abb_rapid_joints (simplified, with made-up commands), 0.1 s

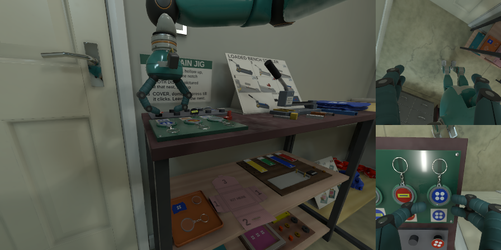R joints 114 88 -83 120 102 -83 -14, 440 -272 41, 0 0 -100, 35 94 0, 41, tips 0 -29 129, 12 29 131, -12 29 130. L joints 159 86 -94 111 -50 105 -29, 374 232 271, 0 0 -100, 0 -100 0, 126, tips 0 75 145, 12 -74 147, -12 -74 147. Torso joints 399. Base. Head -46 15. Camera 163 -67 97, 67 -69 -25, -72 -70 0
T_ROB_R: MoveAbsJ [114.1,88.5,-83.3,120.0,102.2,-82.9,-13.8], v10, fine, tool0;
T_ROB_R: g_MoveTo 40.7;
T_ROB_R: Set_thumb [0.0,-28.9,129.2];
T_ROB_R: Set_index [11.5,28.8,130.5];
T_ROB_R: Set_middle [-11.5,28.9,130.1];
T_ROB_L: MoveAbsJ [158.5,85.7,-93.7,111.4,-49.6,104.7,-29.2], v10, fine, tool0;
T_ROB_L: g_MoveTo 126.1;
T_ROB_L: Set_thumb [0.0,75.1,145.4];
T_ROB_L: Set_index [11.5,-74.1,146.5];
T_ROB_L: Set_middle [-11.5,-74.1,146.5];
Set_torso [398.7];
Set_base [0.0,0.0,0.0];
Set_head [-45.8,14.6];

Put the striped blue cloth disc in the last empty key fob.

T_ROB_R: MoveAbsJ [114.4,91.9,-82.7,116.9,103.7,-85.0,-10.3], v200, fine, tool0;
T_ROB_R: g_MoveTo 37.7;
T_ROB_R: Set_thumb [0.0,-28.1,129.1];
T_ROB_R: Set_index [11.5,27.0,130.1];
T_ROB_R: Set_middle [-11.5,28.3,130.0];
Set_base [0.0,-0.1,0.0];
Set_head [-45.6,14.6];
